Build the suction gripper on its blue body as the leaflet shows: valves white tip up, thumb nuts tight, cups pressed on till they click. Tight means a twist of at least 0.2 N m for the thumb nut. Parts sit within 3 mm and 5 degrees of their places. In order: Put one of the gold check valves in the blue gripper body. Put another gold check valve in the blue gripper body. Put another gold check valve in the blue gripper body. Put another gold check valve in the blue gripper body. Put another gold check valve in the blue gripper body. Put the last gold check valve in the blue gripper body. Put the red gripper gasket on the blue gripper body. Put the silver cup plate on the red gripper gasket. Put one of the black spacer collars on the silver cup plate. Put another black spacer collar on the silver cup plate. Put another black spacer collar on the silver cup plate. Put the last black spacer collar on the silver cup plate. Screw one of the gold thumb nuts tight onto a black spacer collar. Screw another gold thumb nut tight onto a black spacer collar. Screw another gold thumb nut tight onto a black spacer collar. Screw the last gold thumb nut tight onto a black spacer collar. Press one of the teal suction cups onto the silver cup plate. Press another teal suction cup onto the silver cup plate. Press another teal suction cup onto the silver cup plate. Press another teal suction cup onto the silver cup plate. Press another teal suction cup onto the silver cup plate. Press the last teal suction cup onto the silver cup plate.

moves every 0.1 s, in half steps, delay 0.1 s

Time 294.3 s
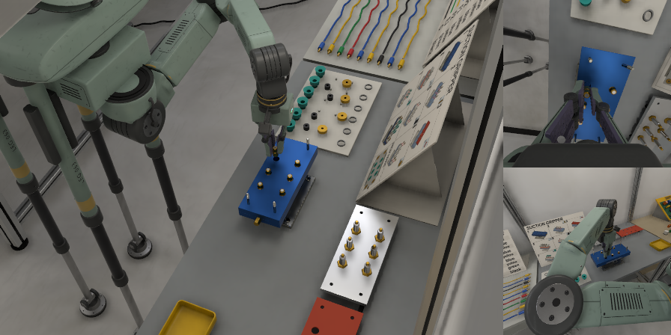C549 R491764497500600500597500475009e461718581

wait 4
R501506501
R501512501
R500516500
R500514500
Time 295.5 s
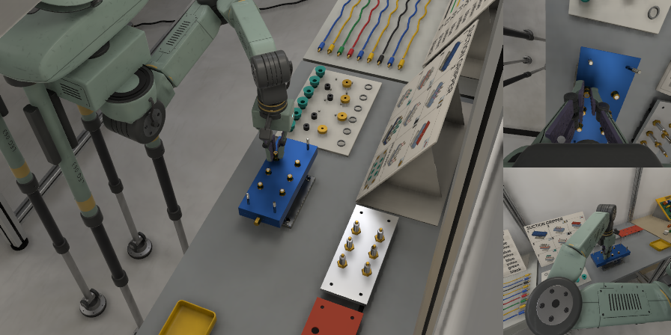C549 R491769497500600500597500475009e462721582

R500508500
hold
hold
R500500500500500500514
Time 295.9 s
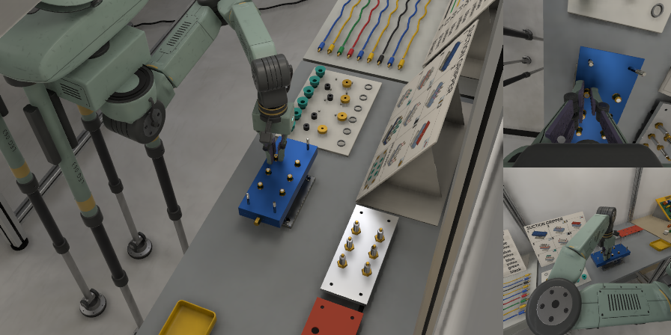C549 R491771497500600500597500475009e462721582

R500500500500500500512
hold
hold
hold
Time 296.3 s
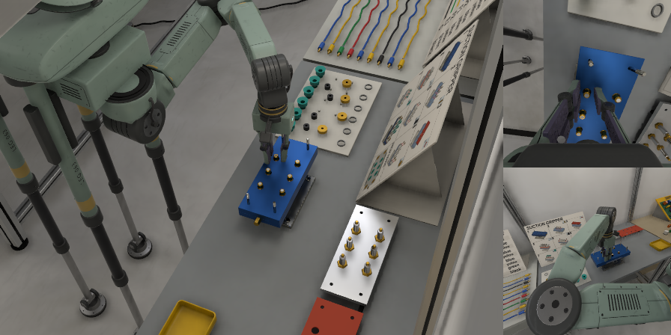C549 R491771497500600500597500475024e462721582

hold
hold
hold
hold
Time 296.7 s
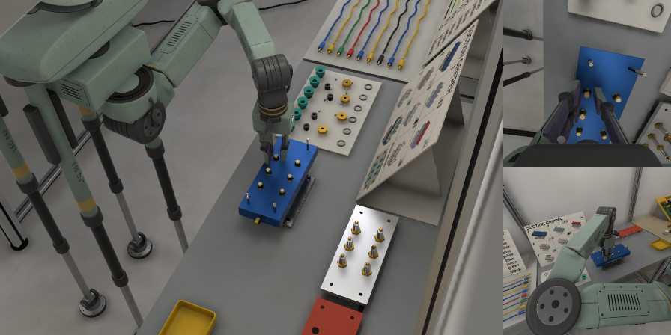C549 R491771497500600500597500475021e462721582

R500486500
R500466497500500500540
R502446487500502500540
R504438469500502500540
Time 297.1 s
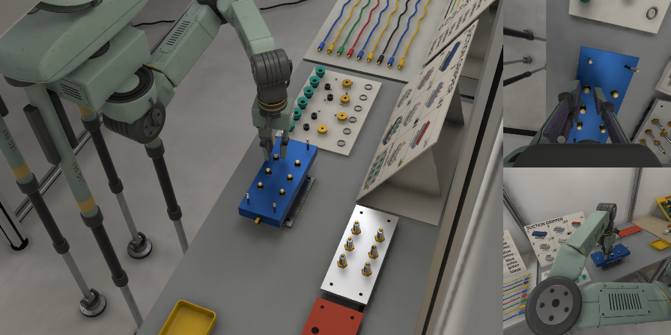C549 R491764496500600500597500474027e462718580

R510456437500502500540
R514482409500504500540
R516496393500506500540
R516500393500504500540e576502406
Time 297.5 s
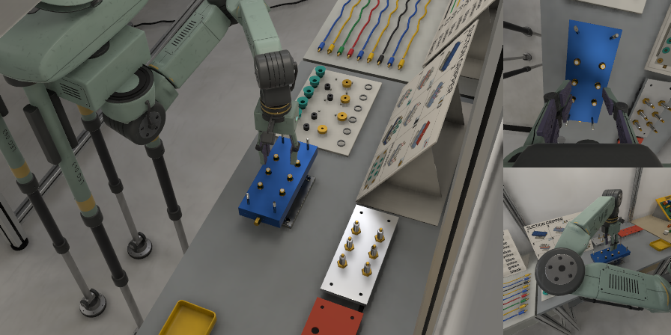C549 R494758479500600500596500471061e473711565

R515500394500504500540e572510404
R516502396499504499540e555500403
R515502394499504499539
R515502392499504499500
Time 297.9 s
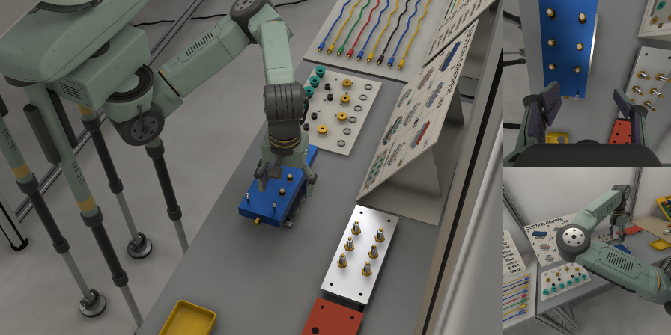C549 R497758456499600500595501469097e486711544

R516506393499504499500
R516514396499506499500
R517524397
R516530396499504499500
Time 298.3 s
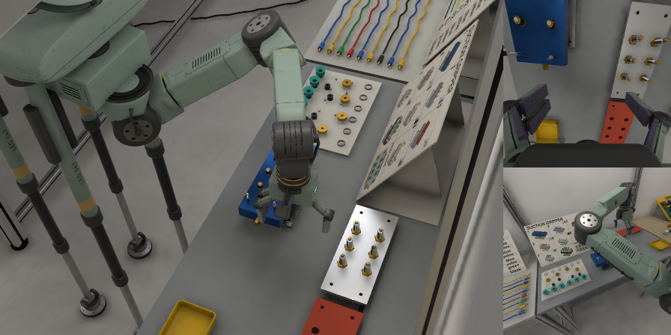C549 R500761433499600501594501465118e492712522

R514534400499504499500
R514536400499506499500
R517536400497506497500
R516536402497504497500
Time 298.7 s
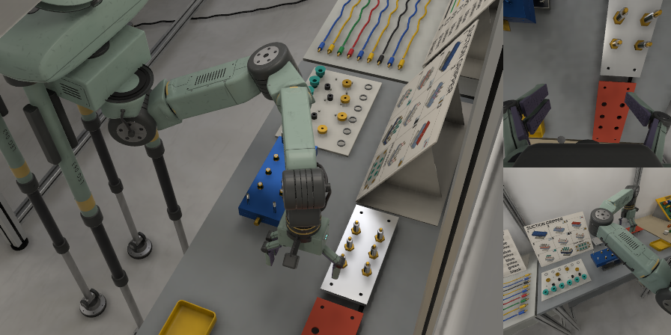C549 R503768411499600501592501462118e493717500

R516536402499504499500
R516536402499504499500
R514532411497504497500
R512528424497504497500
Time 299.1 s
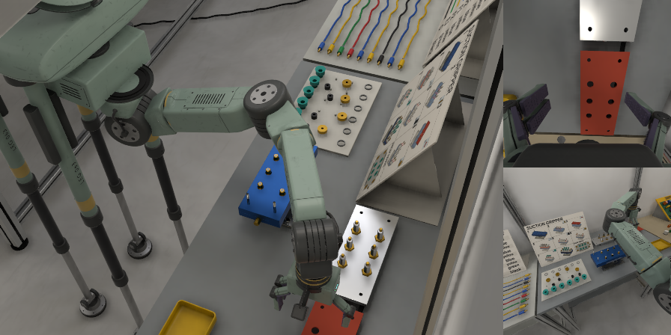C549 R506775391499600501591501459118e489723479

R510528440
R509530457
R508526476
R505520490
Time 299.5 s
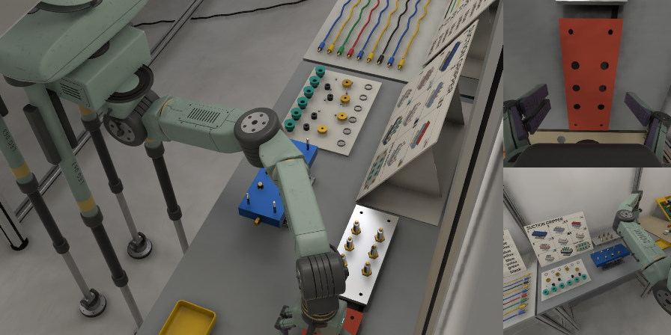C549 R508780381500600501591501458118e485728468

R503512497
R501506499
R500502500
hold
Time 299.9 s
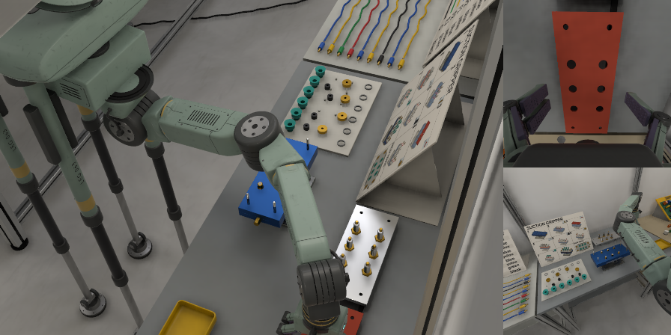C549 R508782380500600500591500458118e485729468

hold
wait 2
R500510500500502500495
R500518500
R500524500
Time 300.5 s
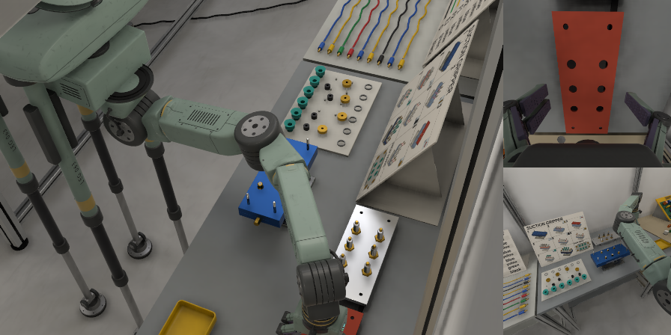C549 R508784380500600500591500458116e485729468

R500526500
R500522500
R500514500
R500506500
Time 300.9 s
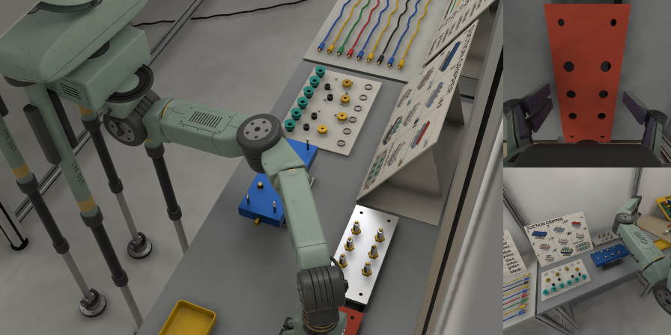C549 R508788380500600500591500458113e486731468

hold
R500500500500500500477
hold
hold
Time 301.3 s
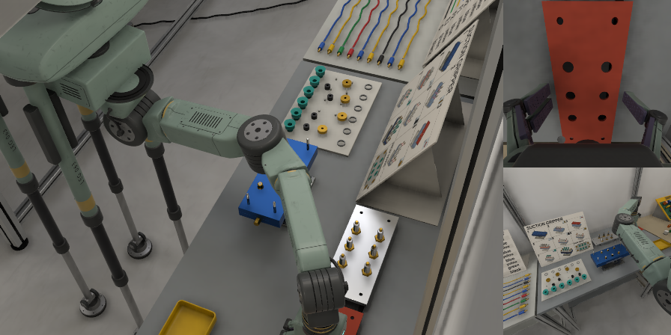C549 R508789380500600500591500458111e486732468

hold
hold
hold
hold
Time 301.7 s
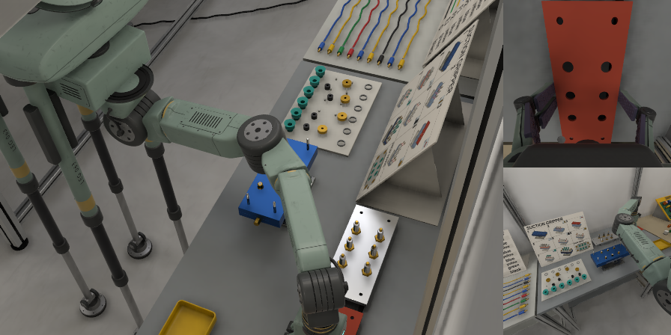C549 R508789380500600500591500458100e486732468

hold
hold
hold
R500484500
R500466506
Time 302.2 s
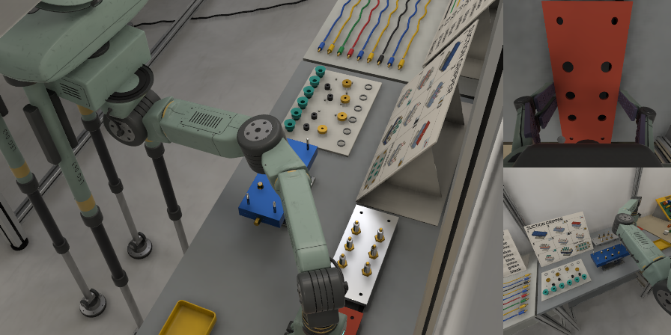C549 R508789380500600500591500458099e486731468

R496452531
R492448559
R488450584
R484456596
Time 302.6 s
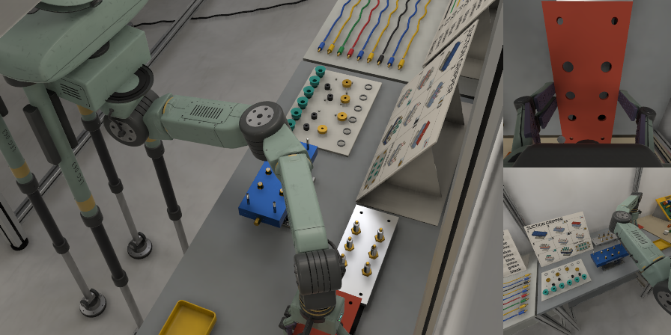C549 R507778389501600499591499458099e490724481

R484456601
R484454604
R484456604
R484458601
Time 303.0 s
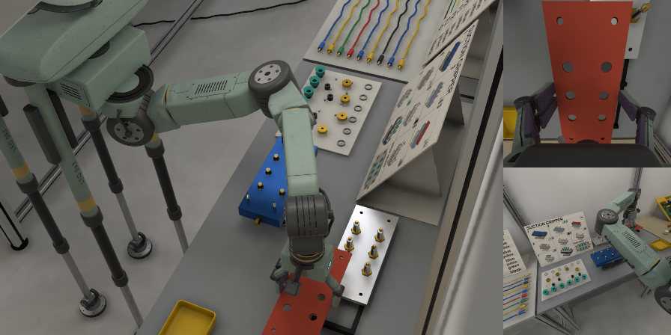C549 R503769411501600499591499458099e494717504

R484462604
R484468607
R484476610
R484486610
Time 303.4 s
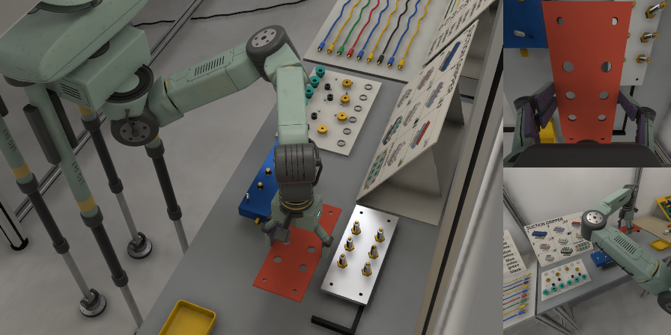C549 R500762433501600499591499458099e492712526

R482492611
R482494611
R482494611
R482494608
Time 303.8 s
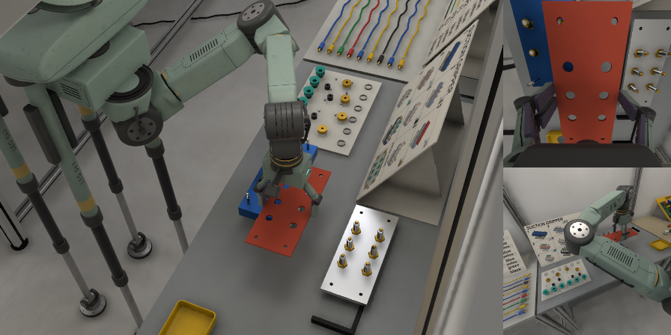C549 R496760457501600499591499458099e485713549

R486494603
R488496590
R488502573
R492510553
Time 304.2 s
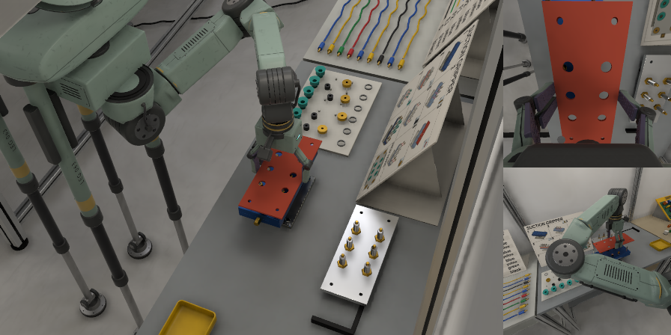C549 R493759478501600499591499458099e476717566

R496514534
R498516513
R500512503
hold
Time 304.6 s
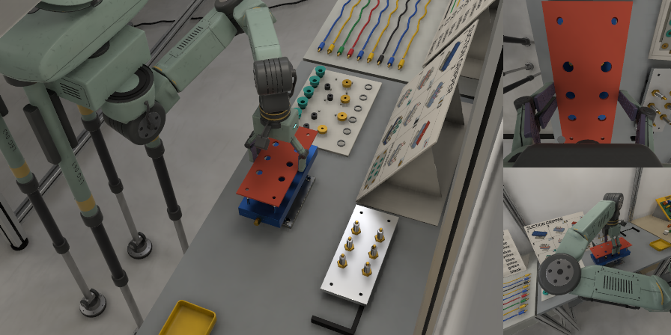C549 R492762484500600500591500458099e474720570

hold
R500500500
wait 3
R499502501
R497506500
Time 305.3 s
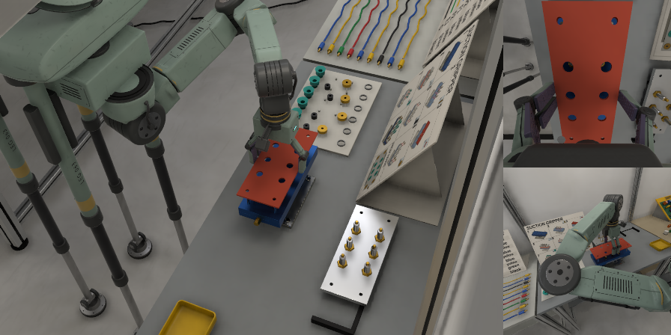C549 R492763484500600500591500458099e474720570

R497508500
R500508500
R500510500
R500510500
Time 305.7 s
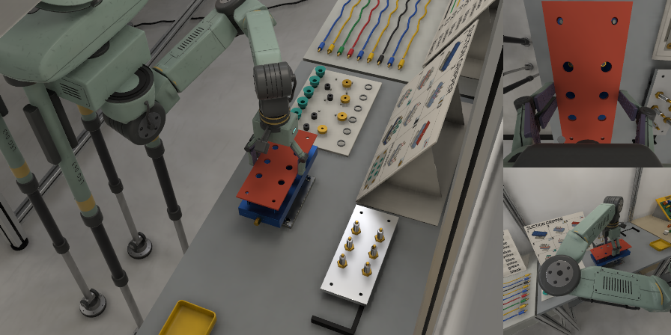C549 R492765484500600500591500458099e474721571

hold
hold
hold
R500510500
R500522500
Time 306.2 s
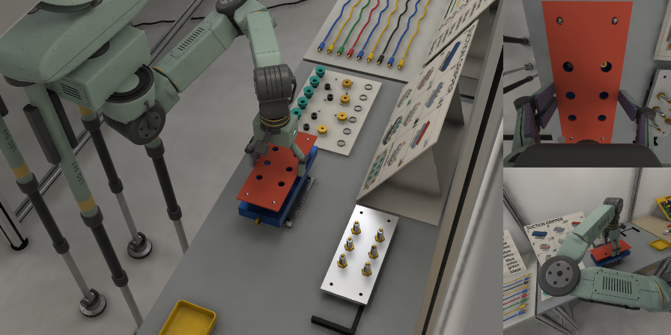C549 R492766484500600500591500458099e474721571

R500530500
R500528500
R499524501
R500516500
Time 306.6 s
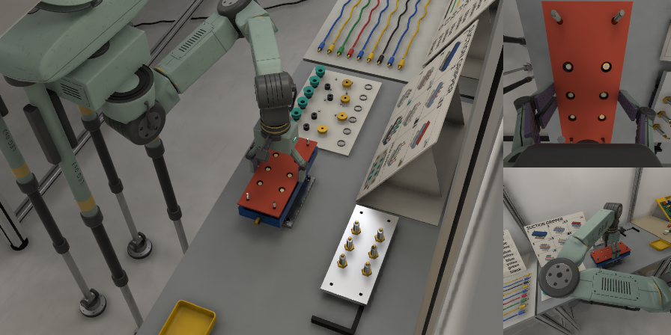C549 R492772484500600500591500458099e475724572

R500508500
hold
hold
R500502500500500500514
hold
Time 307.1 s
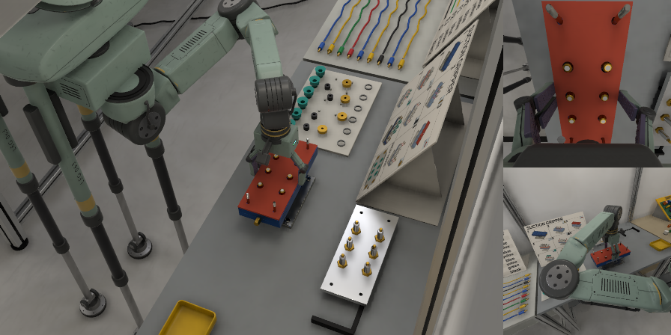C549 R492773484500600500591500458099e475725572

hold
hold
hold
hold
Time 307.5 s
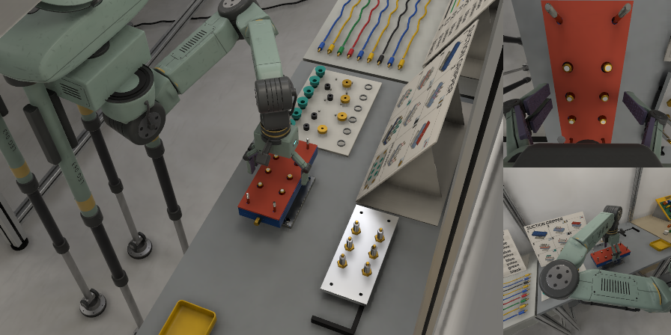C549 R492773484500600500591500458114e475725572

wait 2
R500484500
R503468497500500500504
R515456484
R531452466
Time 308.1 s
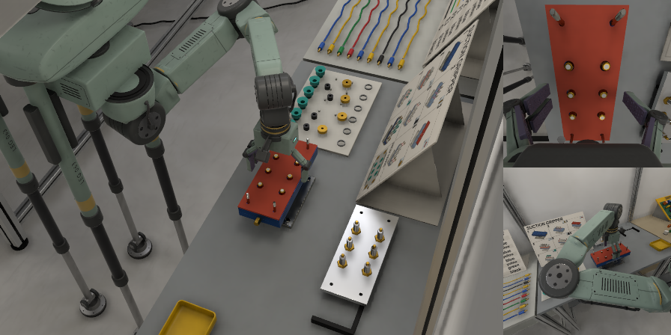C549 R493769483500600500591500458116e475722570

R551460446
R564478431
R570500425
R568518427
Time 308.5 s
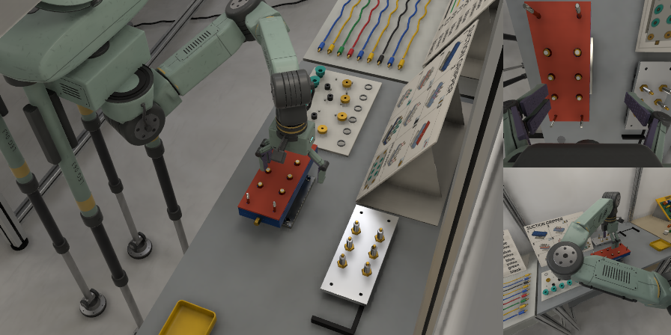C549 R504762471500600500591501458118e484718555

R568526427
R570530425
R568532427
R567532428
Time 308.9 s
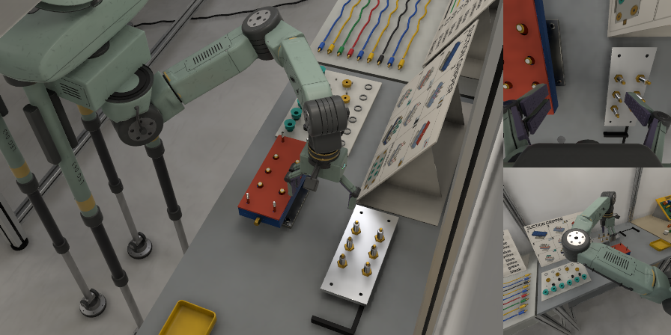C549 R519767455499600500591501458118e492721537

R560528435
R552524444
R543526455
R533528467
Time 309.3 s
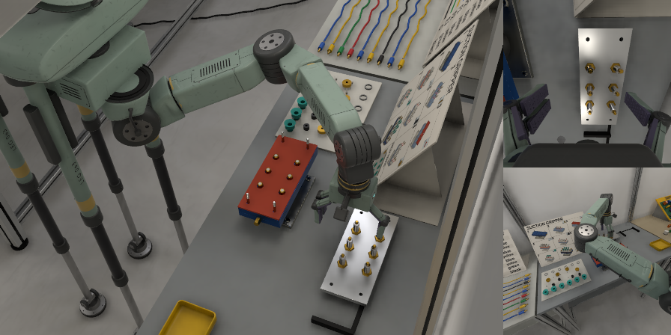C549 R531773441499600500591501458118e496725522

R516524482
R507518493
R501512499
hold
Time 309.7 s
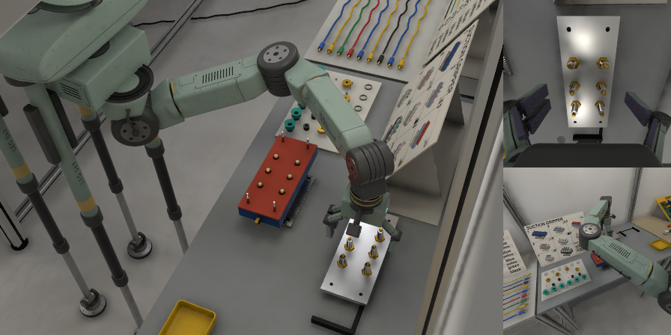C549 R534777438500600500591500458118e497727520

R500502500
hold
hold
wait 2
R501516501500498500495
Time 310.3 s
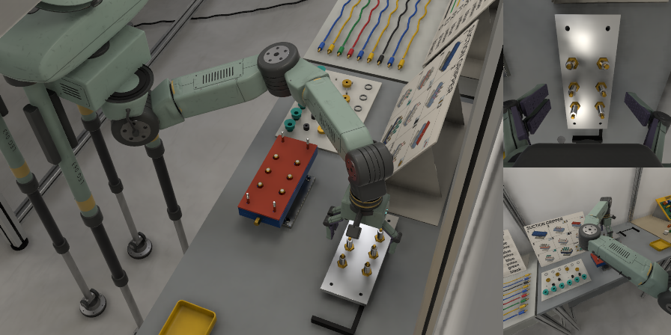C549 R534778438500600500591500458118e497727520

R501530501
R501542499
R501542499
R500534500
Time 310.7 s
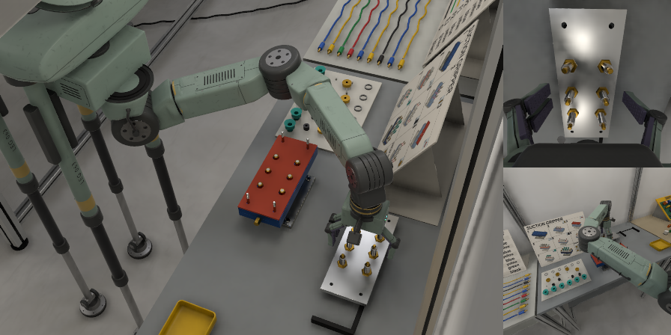C549 R535786438500600500591500458113e498731521

R500522500
hold
R500504500
R500500500500500500477
